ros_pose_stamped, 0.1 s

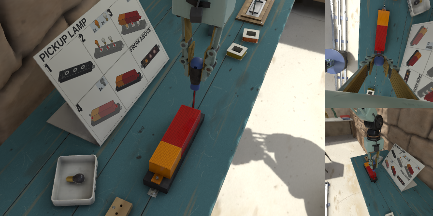R 827 401 204, 0 0 -100, 100 -1 0, 32. Camera 623 1045 801, 28 -60 -75, -90 -43 0
pose: {position: {x: 0.8268, y: 0.4011, z: 0.2044}, orientation: {x: -0.712, y: -0.702, z: -0.001, w: 0.001}}
gripper: {position: 0.0316}

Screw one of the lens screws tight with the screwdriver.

pose: {position: {x: 0.8269, y: 0.4011, z: 0.2024}, orientation: {x: -0.826, y: -0.564, z: -0.001, w: 0.001}}
gripper: {position: 0.0226}
